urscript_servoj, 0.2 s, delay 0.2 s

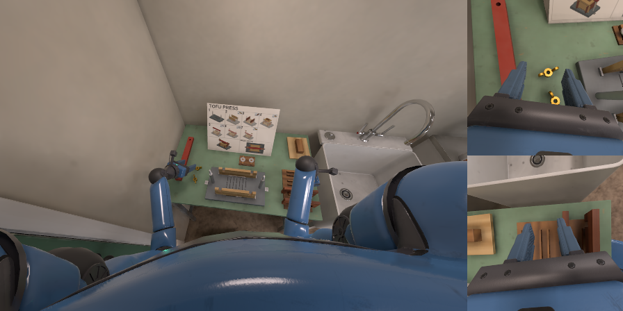R joints 24 -8 118 -30 -95 -111, 349 -455 142, 0 -54 -84, -99 13 -9, 40. L joints 9 -2 99 32 -64 132, 550 181 103, 60 -39 -70, -55 -84 0, 60. Torso joints 758. Base. Camera 98 -10 870, 53 -7 -85, -14 -99 0
servoj([0.4152, -0.1478, 2.0639, -0.5191, -1.6514, -1.9394]) # right
rq_move(146) # right
servoj([0.1554, -0.0426, 1.7337, 0.5661, -1.1122, 2.3097]) # left
rq_move(91) # left
set_torso([0.758])
set_base([0.000, 0.000, 0.0000])

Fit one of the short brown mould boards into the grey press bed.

servoj([0.1244, -0.1728, 1.9653, -0.6993, -1.8058, -1.6136]) # right
set_base([0.000, 0.000, 0.0001])
